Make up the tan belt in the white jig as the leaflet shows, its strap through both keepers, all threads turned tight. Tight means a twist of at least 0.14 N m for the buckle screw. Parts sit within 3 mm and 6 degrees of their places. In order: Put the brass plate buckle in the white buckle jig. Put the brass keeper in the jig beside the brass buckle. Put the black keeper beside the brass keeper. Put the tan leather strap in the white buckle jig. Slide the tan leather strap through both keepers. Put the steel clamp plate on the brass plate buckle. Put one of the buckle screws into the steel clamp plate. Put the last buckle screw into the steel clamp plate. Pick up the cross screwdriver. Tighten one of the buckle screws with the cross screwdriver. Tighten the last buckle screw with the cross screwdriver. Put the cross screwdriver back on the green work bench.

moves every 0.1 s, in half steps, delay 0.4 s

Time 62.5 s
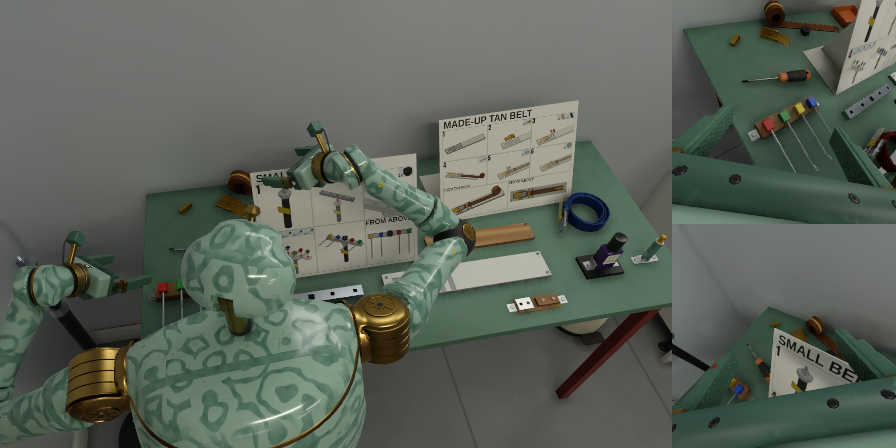C552 R474717462429550550558501581110e571730421 L390750412545565562586489449110e341755323

hold
B496498495
B487492483
R504498496 B476486468
B467482457
L504496494 B462480452
B464480454
B472484463
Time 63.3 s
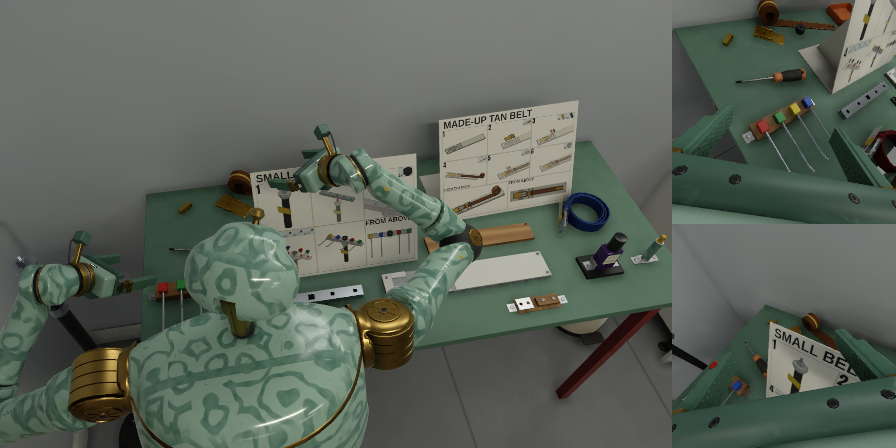C552 R484717458432550553562502578110e580730411 L398751412548565559583488445110e345755325

B483490477
B494495488
B501495486
R498500502 B504490473
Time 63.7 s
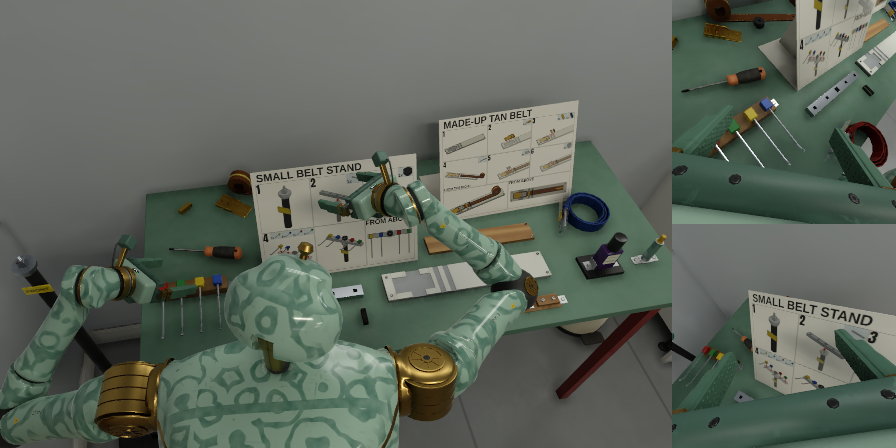C552 R511717442439550561571501570110e597730389 L420750407555565553576489436110e354755328

B506484459
B508479446
B509476437
B509474430
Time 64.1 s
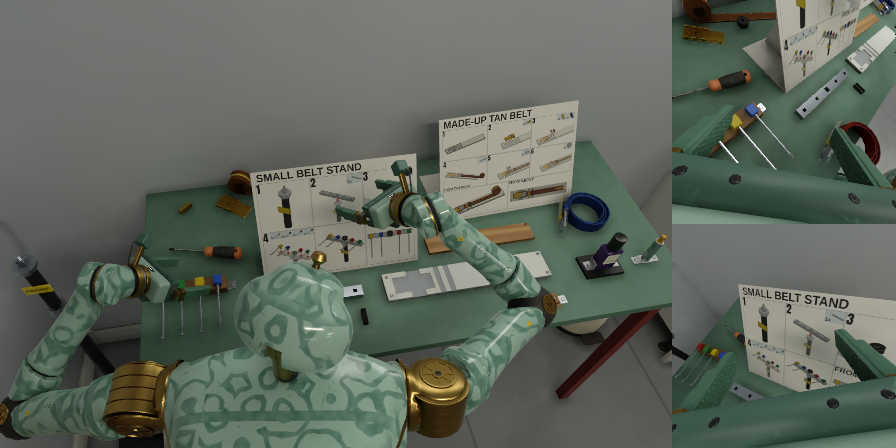C552 R519717439442550564575501566110e604730379 L427751409558565550572489432110e359755332

B509474429
B510475431
B509477437
B507480446
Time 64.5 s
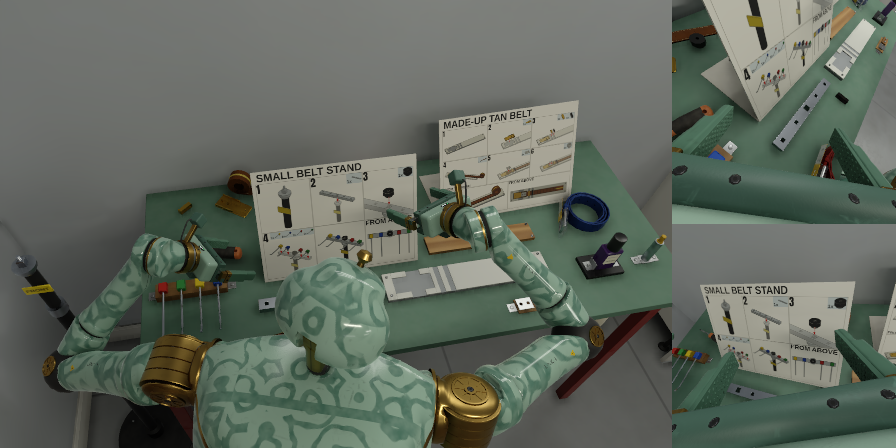C552 R551717435454550573585501552110e622730363 L455750421565565540560489420110e372755354

B506484458
B504489473
B502495488
hold
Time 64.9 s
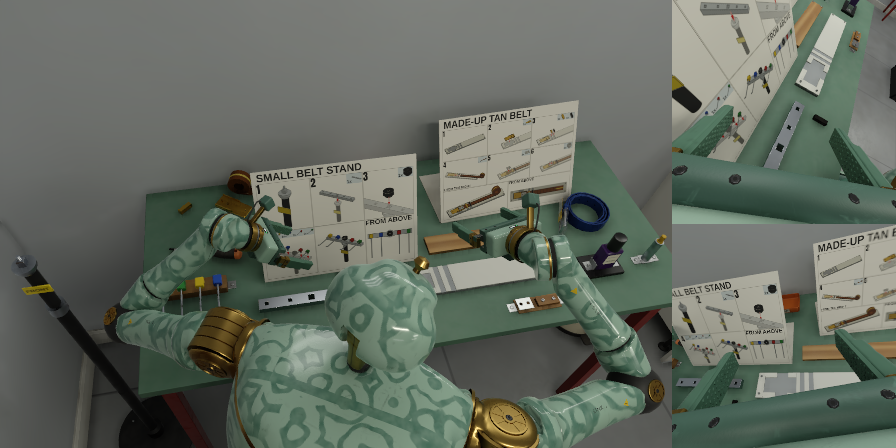C552 R586717423469550581594502535110e641730338 L488750429571565526543489410110e395755380

hold
hold
hold
hold
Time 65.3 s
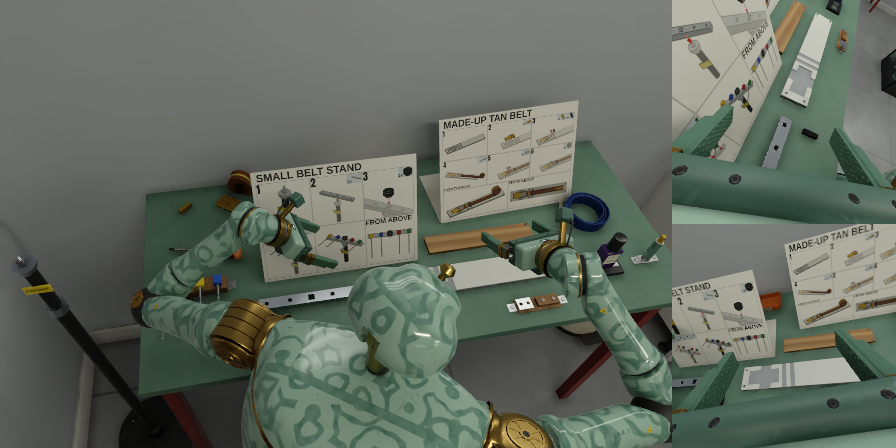C552 R597717418475550583596502528110e648730326 L500750430573565521537489408110e406755390

hold
L484500497500500502500
L468498493500500504500
L438500495497500512500
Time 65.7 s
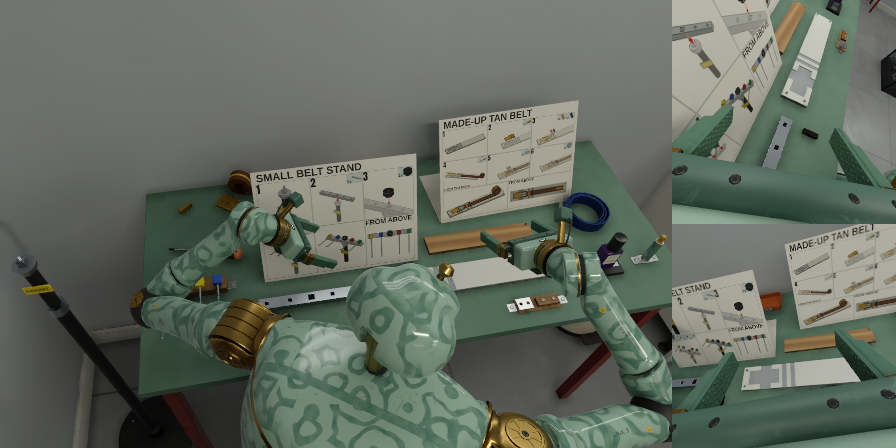C552 R597717418475550583596502528110e648730326 L500750430573565521537489408110e406755390

L409500502494500522486
L386502514493498530500
L378504524493494534485
L377508536491488535500
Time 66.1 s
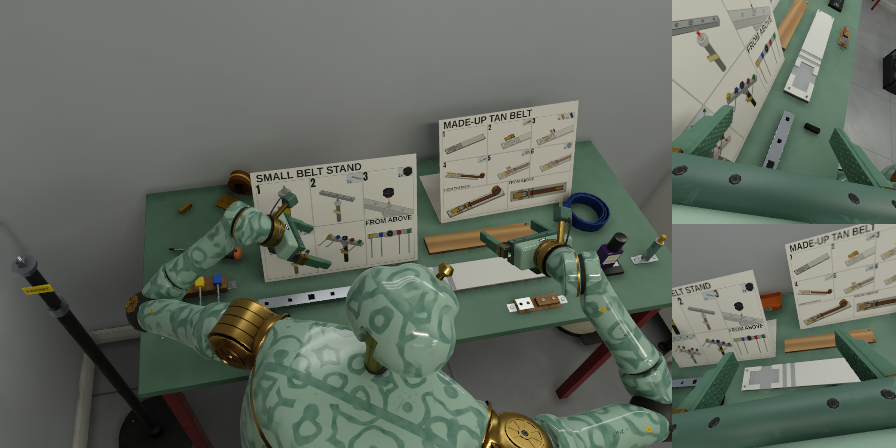C552 R597717418475550583596502528110e648730326 L495750429572566521537489408110e405755387

L380510546489482533486
L383516556489476531500
L388522567487466529488
L395528575488454527500
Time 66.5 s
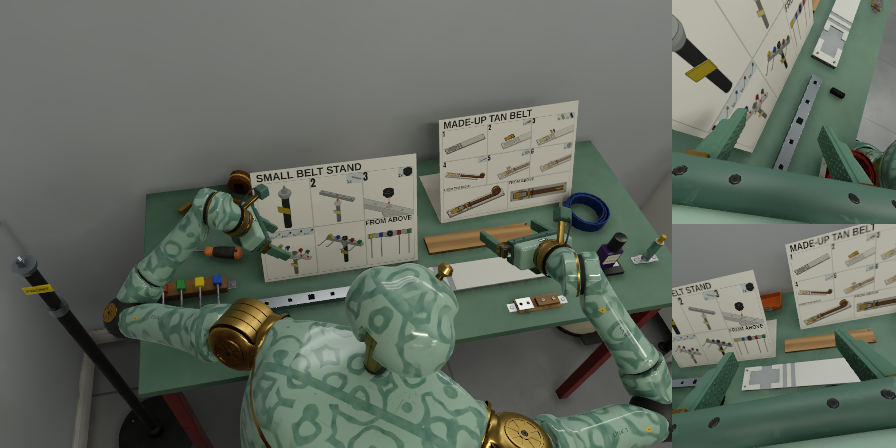C552 R596717418475550583596502529110e648730326 L471751433556581520542493409081e397747380

L407532580488446523500
L423536580489438517500
L435538579491430513500
L450538572493430509500
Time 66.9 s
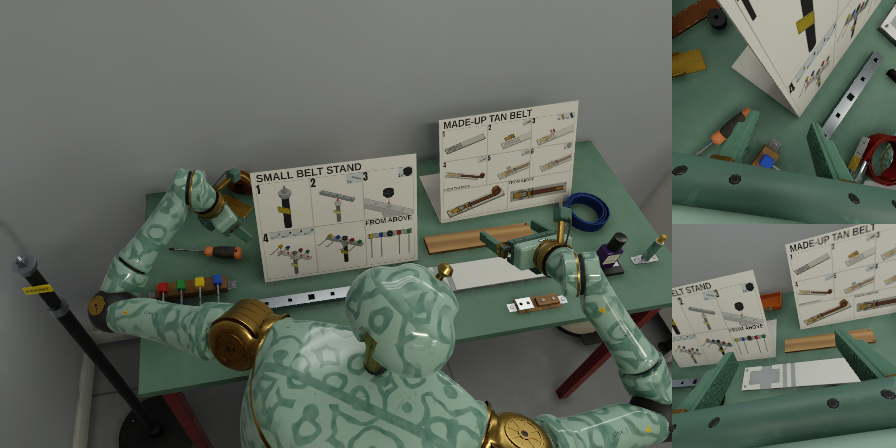C552 R596717418475550583596502528110e648730326 L444756448531593521565496424055e393736380

L464536567495430508500
L472536564496428506500
L477536558498428504500
L481534555500428502500
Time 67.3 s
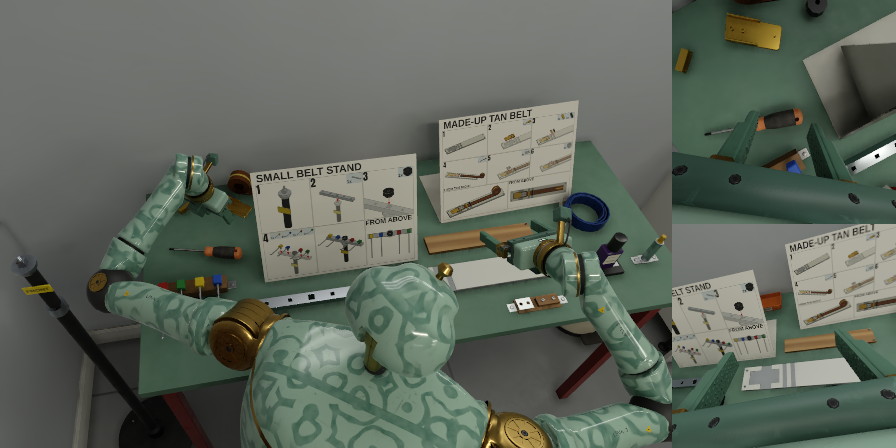C552 R596717418475550583596501528110e648730326 L431763462514596523590497457055e393730385

L488532551500428502500
L494534550500428500500
L498534548500428500500
L500534546500428500500
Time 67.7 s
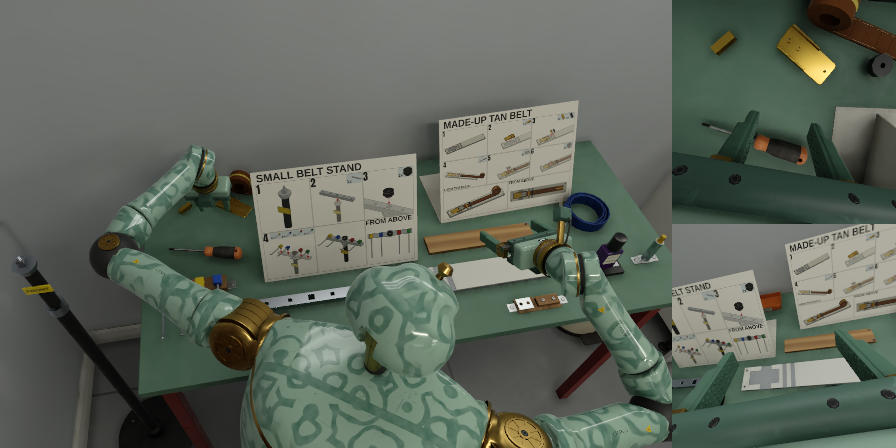C552 R596717418475550583596501528110e648730326 L425771475499598522600500508055e397714395

L506534545502430500500
L510536543502432502500
L513534539502438502500
L513528531502454500500
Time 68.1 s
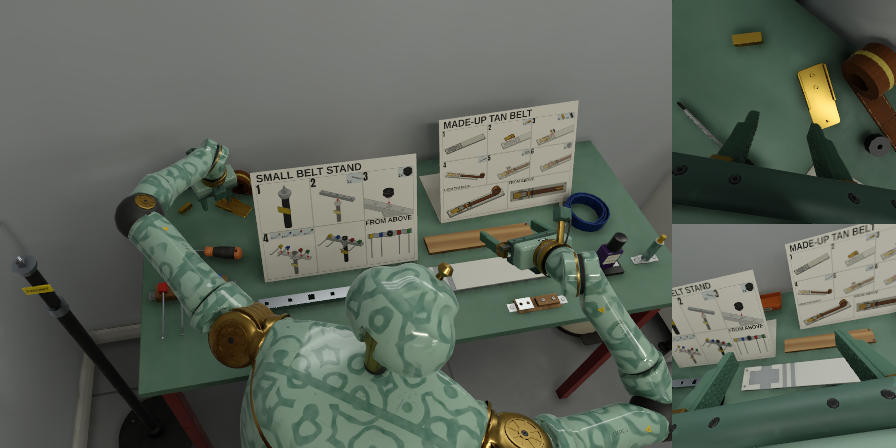C552 R596717418475550583596501528110e648730326 L424778486488598516582500558055e409701409

L512520521502472500500
L507512511
hold
hold
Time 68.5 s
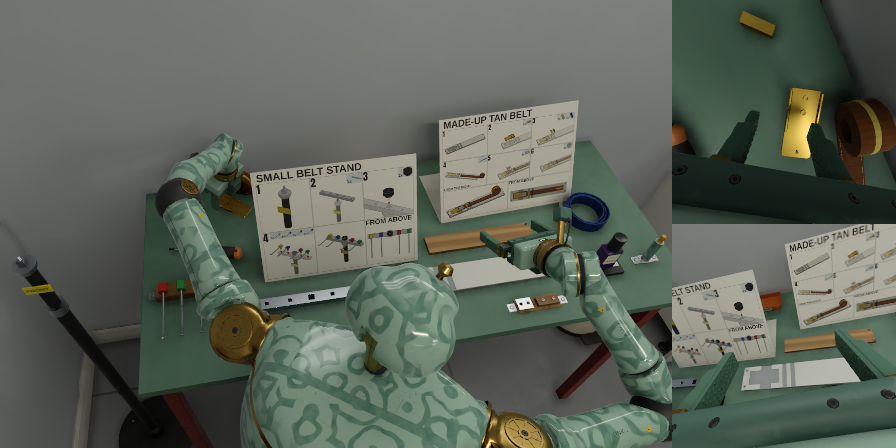C552 R597717418475550583596501528110e648730326 L427786494482598509547500589055e425704422

hold
L500498500
hold
R500502500 L500496500
R500512500e502508500 Le498498500
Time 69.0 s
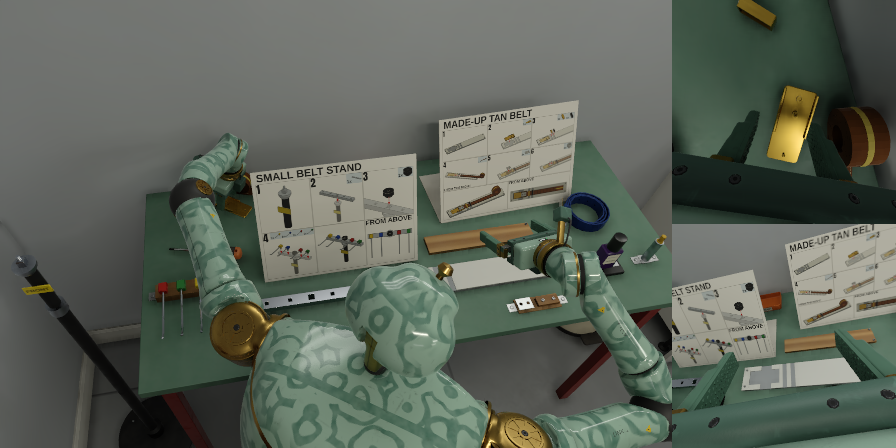C552 R596717418475550583596502528110e648730326 L428788497481598508539500592055e431707425

R500522500e504518502 Le494502499
R500528500e506526504 Le490508499
R500528500e506528504 Le488510497
R500526498e506528504 Le490510497
R500520498e506522504 L498500498e494510499
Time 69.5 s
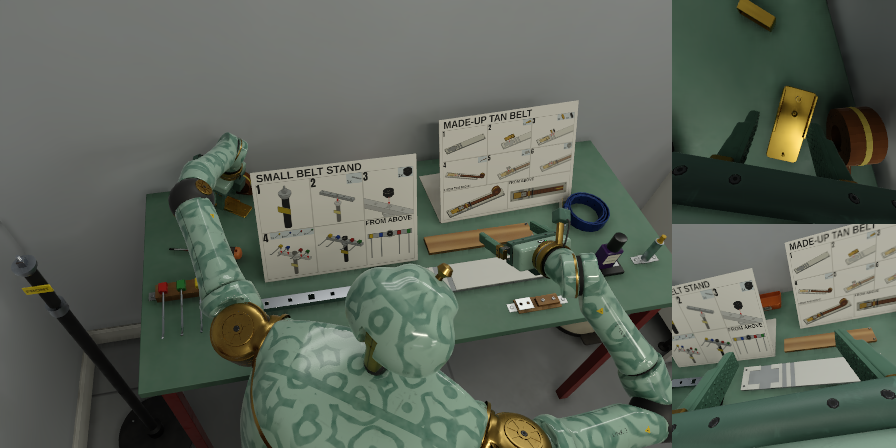C552 R596719418475550583596502528110e648731326 L428788497481598508539500592055e431707426

R498510498e504512502 Le498506500
R498502498
hold
hold
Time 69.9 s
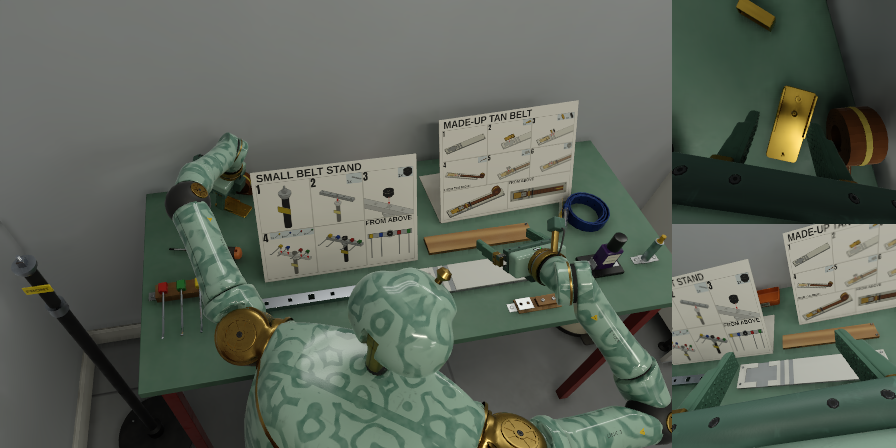C552 R597726418475550583596501528110e650738327 L428788497481598508539500592055e428709425

hold
L502500500500498500497
R500498498 L502502502500500500500
L502506504
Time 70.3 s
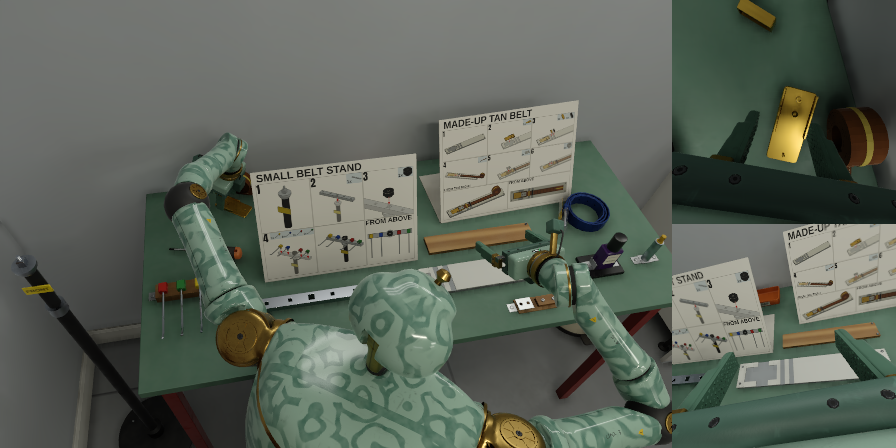C552 R596726418475550583596501528110e650738327 L428788497481598508539500592055e428709425

L504508504500502500500
L503508506500502500500
L503508506500502500500
L503508506500502500500
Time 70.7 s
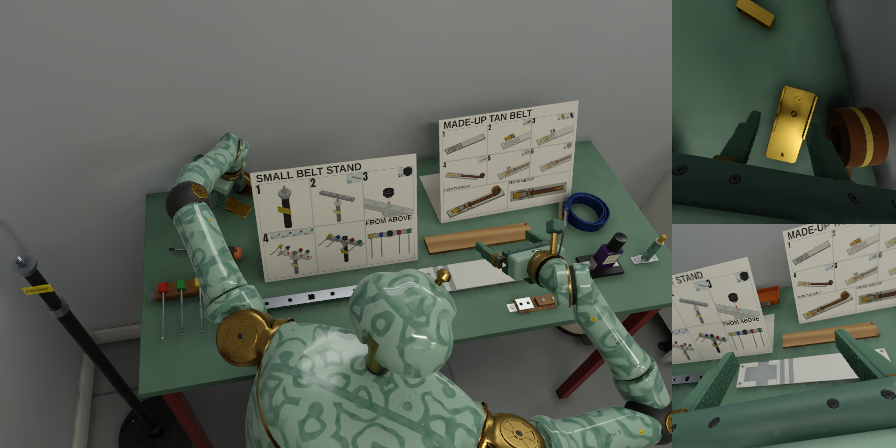C552 R596726418475550583596501528110e650738327 L428789497481598508539500592052e429710426

L504508504500502500500
L504508504500502500500
L504508504
L502508502
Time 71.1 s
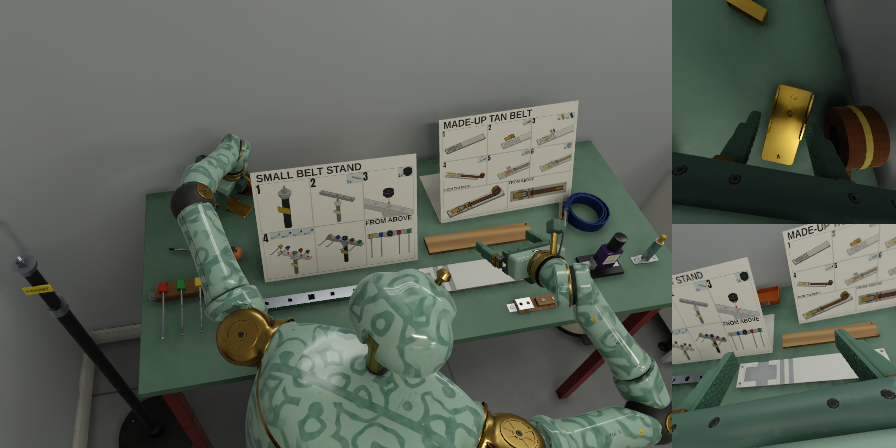C552 R596726418475550583596502528110e650738327 L429791499481598508540500591052e431712427

L500508502
L500508500
L500510498
L500510498
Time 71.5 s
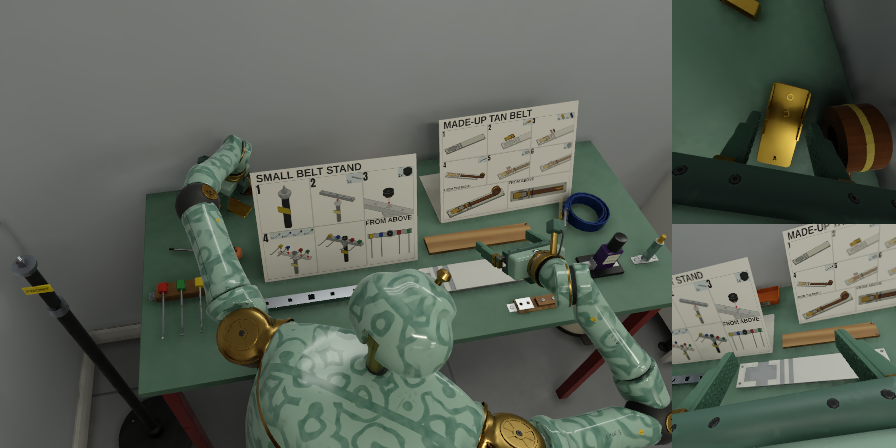C552 R596726418475550583596502528110e650738327 L430793500481598508541500591052e432713428

L498510500
L500508500
L500508498
L500508498
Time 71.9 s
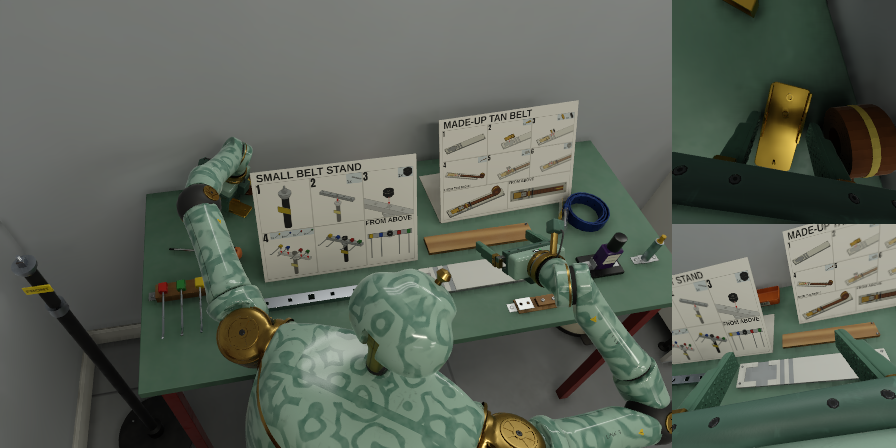C552 R596726418475550583596502528110e650738327 L430795500481598508541500591052e432714428

L498510500
L500500500
hold
hold
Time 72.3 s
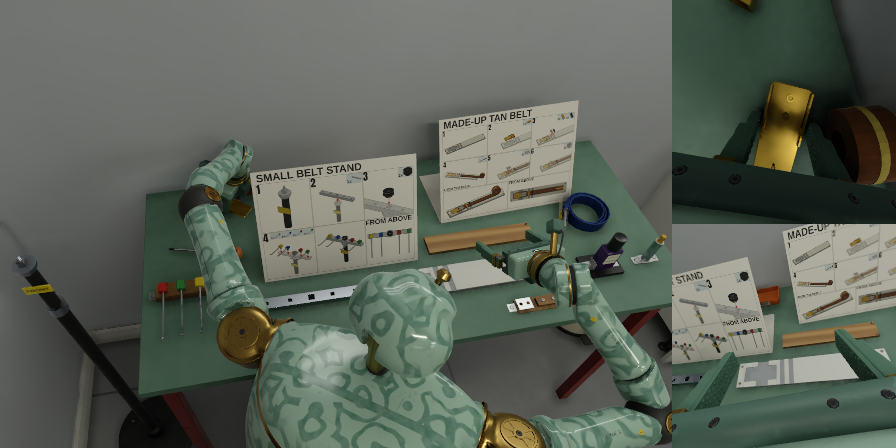C552 R596726418475550583596502528110e650738327 L430797500481598508541500591052e433715429

hold
hold
hold
L498496500500502500500
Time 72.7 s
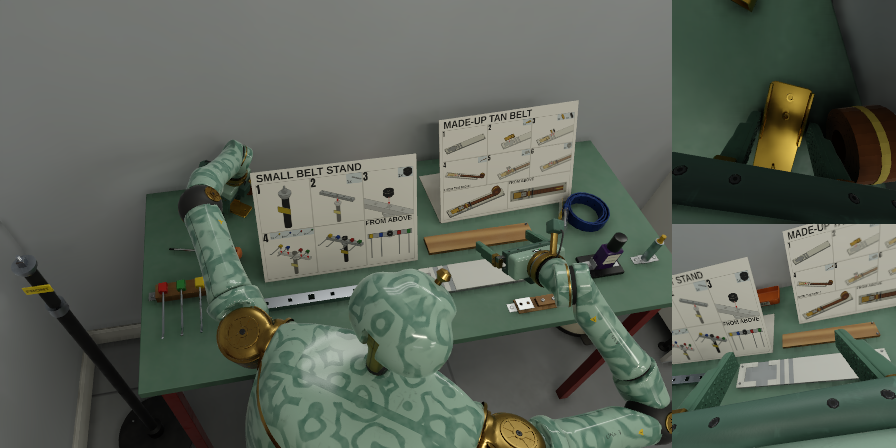C552 R596726418475550583596502528110e650738327 L430797500481598508541500591052e433716429

L498494500500502500460
L500494498500500500460
L500498498500500500460
L500498500500500500490
L500498500500500500490
L500498500500500500490
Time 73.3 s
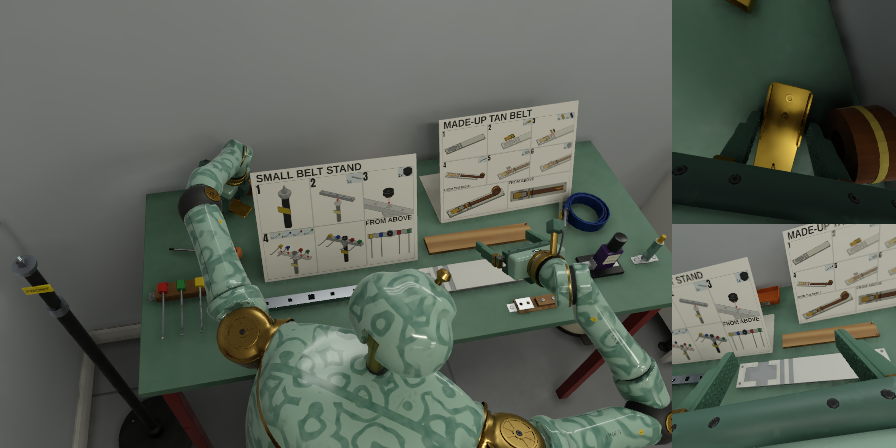C552 R596726418475550583596502528110e650738327 L430796500481598509542500591048e433715428

hold
hold
hold
hold
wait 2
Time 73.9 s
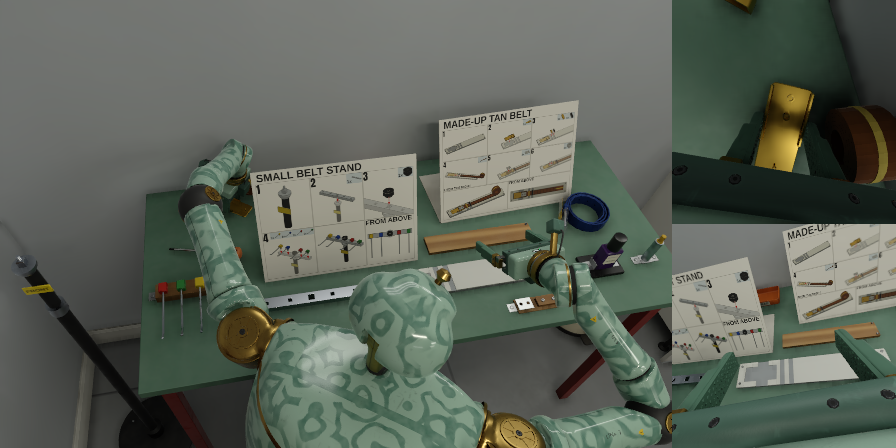C552 R596726418475550583596502528110e650738327 L430796500481598508542500591045e433715429

L500496498
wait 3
L494480499
L488458501500502500500
L478432502500506500500
L468414501500512500500
L458396494500524500500
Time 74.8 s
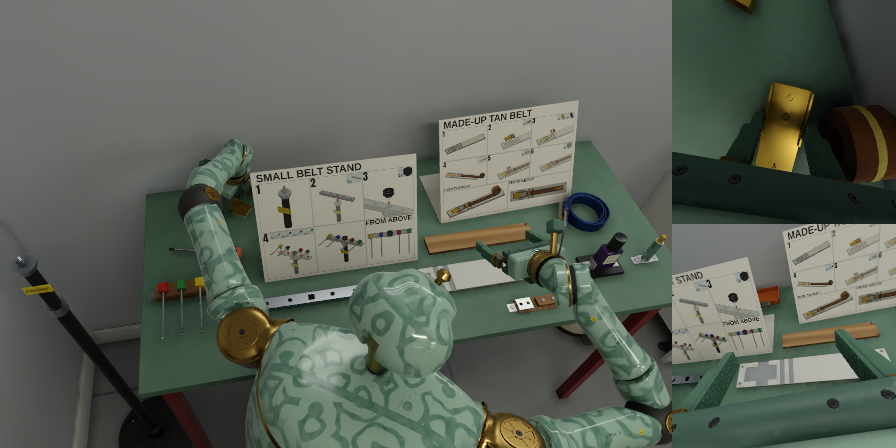C552 R596726418475550583596502528110e650738327 L430796500481598508542501591045e433714428

L451388486500536500500
L448388475500548500500
L445394465498560500500e439466439
L448406455498568500500
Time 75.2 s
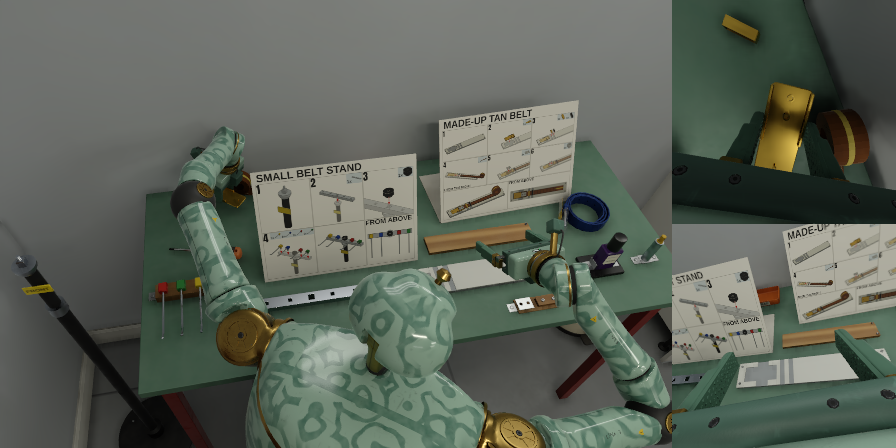C552 R596726418475550583596502528110e650738327 L426783500482598509546500589045e430709426

L452420448498570500500
L461434442500574500500
L469444437500574500500
L476454432498576500500
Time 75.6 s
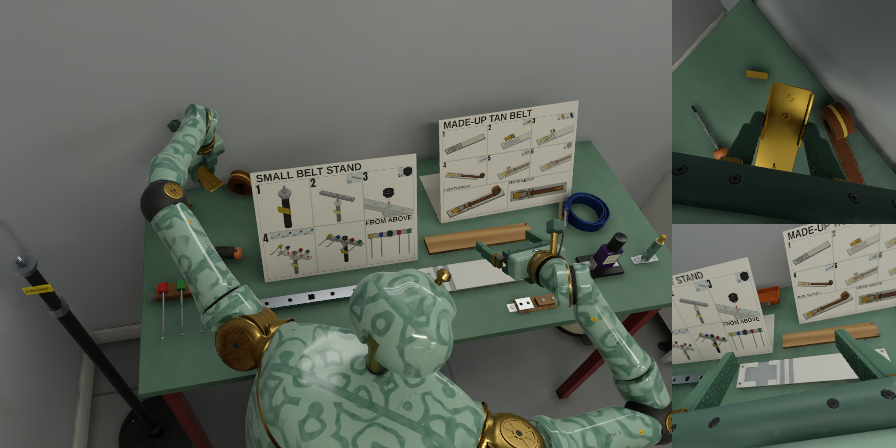C552 R596726418475550583596502529110e650738327 L414759496486598516574500567045e418699415

L484464428498574502500
L494474423498574502500
L505482418498576500500
L520492411496576500500
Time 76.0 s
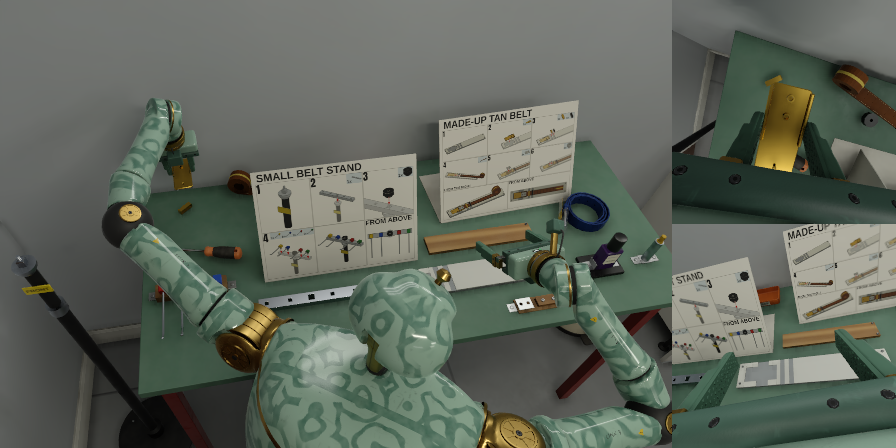C552 R596726418474550583596502529110e650738327 L405745484496598521598500520045e405698400

L534500407496574500500
L554512404498570500500
L574524406498566500500e486500435
L592534413498556498500e488510451
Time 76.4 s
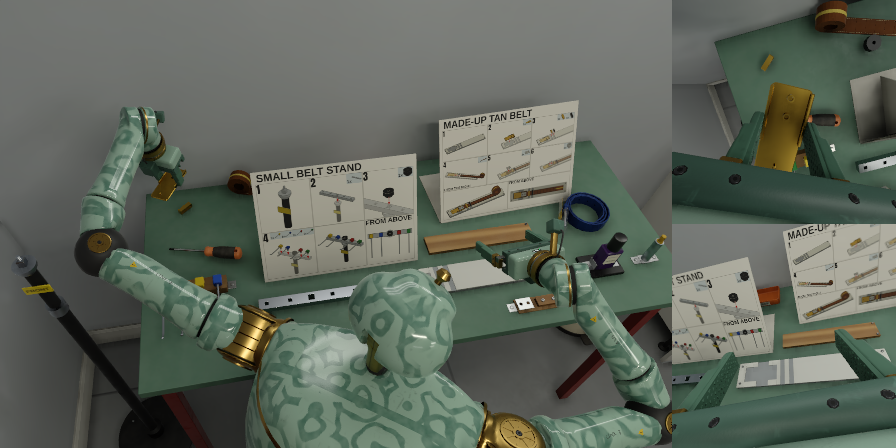C552 R596726418475550583596502529110e650738327 L404739468507598521594501465045e397700386

L601538426498546498500e492512471
L608540437496538500500e495512494
L613540445498530500500e495520514
L616542456498524498500
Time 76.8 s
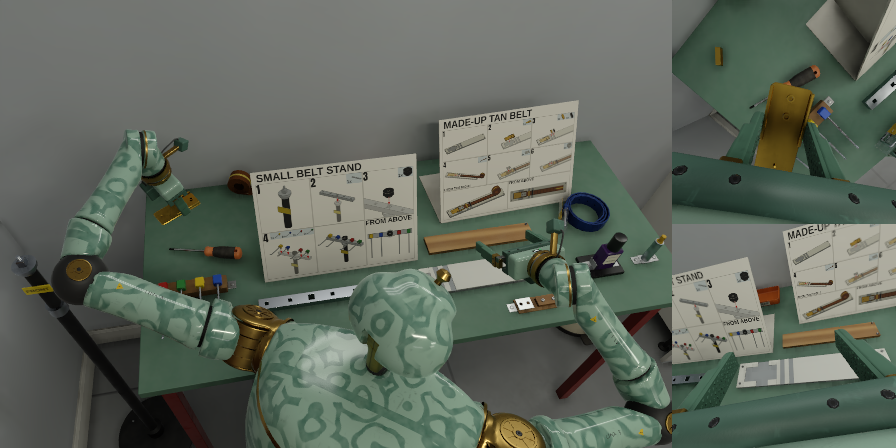C552 R596726418475550583596502528110e650738327 L417743446516598514559502420045e392699368

L617542464498520498500
L621542470498516498500
L622542476500512498500
L622542480500510498500
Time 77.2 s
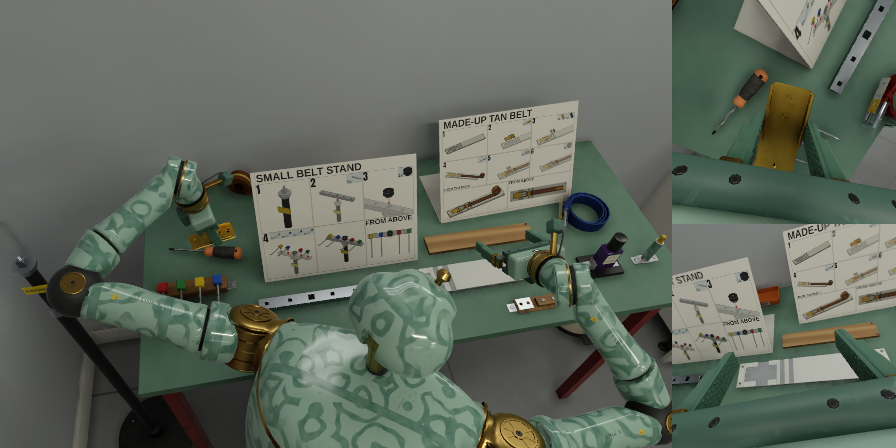C552 R596726418475550583596502528110e650738327 L441752434518598508537501407045e391703370

L622540484500508498500e563634636
L623538490500506498500e591638632
L627538495502506498500
L625538497
